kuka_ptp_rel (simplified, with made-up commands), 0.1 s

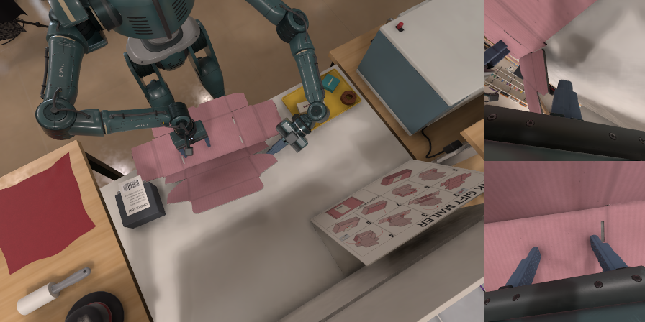R joints 91 28 -113 106 75 -67 86, 437 -94 876, 16 -1 -99, -6 -100 0, 80. L joints 60 31 -68 51 128 -66 116, 586 126 890, 6 -86 -51, 88 28 -38, 0. Torso joints 421. Base. Camera 845 -88 1826, -29 11 -95, 48 87 -4

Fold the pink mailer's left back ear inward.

R: PTP_REL {A1 -0.02, A2 0.03, A3 0.00, A4 -0.03, A5 0.01, A6 0.03, A7 -0.06}
L: PTP_REL {A1 1.22, A2 -2.36, A3 -0.38, A4 -4.27, A5 0.14, A6 -5.19, A7 -2.31}
L: GRIP(15.0)
